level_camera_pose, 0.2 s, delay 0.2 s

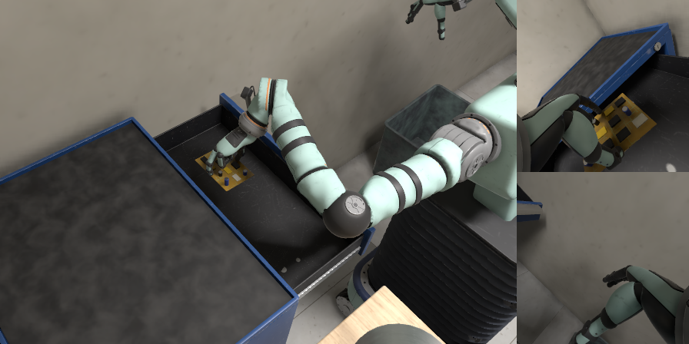R 472 697 1069, 5 100 -5, -64 7 76, 81, tips 13 -10 103, 18 89 104, 3 90 105. L -16 860 724, -6 100 6, 77 1 64, 42, tips 13 -5 102, 13 -81 101, 5 -38 53. Camera 1824, 5 77 63, 100 -7 0
R618674517505600495436507576081t500500500i500500500m500500500 L496715431494600506577501564042t500500500i500500500m500500500

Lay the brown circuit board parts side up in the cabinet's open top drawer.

L496735431495600506577500564027t498492498i501517500
